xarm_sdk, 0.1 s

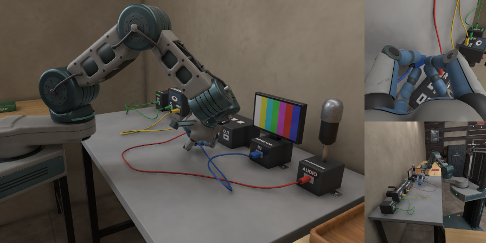R 490 -295 50, 46 63 -63, 84 -5 55, 13, tips 0 -24 156, 10 0 153, 0 9 153, -24 0 156. Base. Camera -237 -788 391, 76 57 -31, 60 -80 0
arm.set_servo_cartesian([490.4, -295.0, 50.3, 139.1, -33.2, 111.6])
arm.set_gripper_position(70)
arm.move_thumb(0.0, -23.6, 156.2)
arm.move_index(10.4, 0.0, 153.4)
arm.move_middle(0.0, 8.5, 153.2)
arm.move_ring(-23.8, 0.0, 156.4)
base.move(0.0, 0.0, 0.0)

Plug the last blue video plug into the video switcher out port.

arm.set_servo_cartesian([489.4, -295.5, 56.4, 138.9, -33.3, 111.8])
arm.set_gripper_position(0)
arm.move_thumb(0.0, -18.0, 154.8)
arm.move_index(7.1, 0.0, 152.2)
arm.move_middle(0.0, 5.2, 151.9)
arm.move_ring(-13.5, 0.0, 152.3)
base.move(-0.1, 0.0, 0.0)
